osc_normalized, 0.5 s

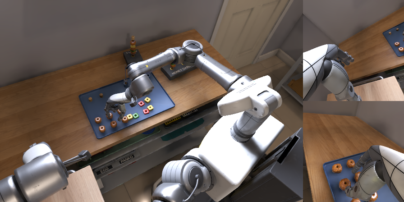R 523 184 62, -15 30 -94, 89 45 0, 22, tips 14 25 134, 17 77 135, 7 47 80, -11 43 72. L 359 505 324, 0 0 -100, -100 0 0, 104, tips 9 10 133, 25 -112 135, 6 -113 135, -11 -113 131. Camera 33 485 967, 39 -45 -80, -69 -72 6

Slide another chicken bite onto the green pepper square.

[-0.033, 0.062, -0.197, 0.000, -0.008, 0.009, 0.58, 0.000, 0.000, 0.000, 0.000, 0.000, 0.000, 0.000, 0.000, 0.000, 0.000, 0.000, 0.000, 0.000, 0.000, 0.000, 0.000, 0.000, 0.000, -1.00, 0.000, 0.000, 0.000, 0.000, 0.000, 0.000, 0.000, 0.000, 0.000, 0.000, 0.000, 0.000]
